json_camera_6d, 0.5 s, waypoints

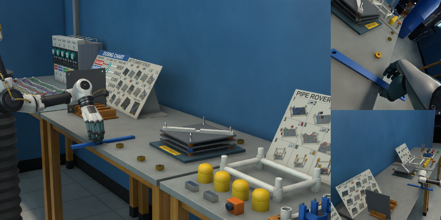R -289 117 2117, 0 98 22, 52 19 -83, 36, tips 15 21 124, 21 72 125, 4 72 125, -13 73 122, -27 75 109. Base. Camera 615, 0 -98 -22
{"arm": {"position": [-0.289, 0.117, 2.117], "rotation": [0.852, -0.116, 0.510, 0.523, 0.188, -0.831], "gripper": 0.036, "thumb": [0.015, 0.021, 0.124], "index": [0.021, 0.072, 0.125], "middle": [0.004, 0.072, 0.125], "ring": [-0.013, 0.073, 0.122], "little": [-0.027, 0.075, 0.109]}, "base": [0.000, 0.000, 0.000]}

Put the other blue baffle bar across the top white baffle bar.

{"arm": {"position": [-0.290, 0.135, 2.122], "rotation": [0.847, -0.120, 0.518, 0.532, 0.188, -0.826], "gripper": 0.030, "thumb": [0.015, 0.026, 0.124], "index": [0.021, 0.067, 0.125], "middle": [0.004, 0.067, 0.125], "ring": [-0.013, 0.068, 0.122], "little": [-0.027, 0.070, 0.109]}, "base": [0.000, 0.000, 0.000]}
